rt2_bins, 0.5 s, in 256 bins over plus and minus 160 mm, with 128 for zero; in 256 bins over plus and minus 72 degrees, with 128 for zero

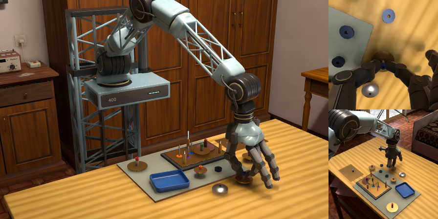R 873 128 41, 7 3 -100, 92 39 7, 6, tips 0 -16 175, 30 95 176, 0 13 178, -30 100 175. Camera 1799 -636 699, -83 43 -35, 46 89 -1

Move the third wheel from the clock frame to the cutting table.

0 128 128 130 128 128 125 236 128 123 129 128 129 128 128 135 130 128 128 128
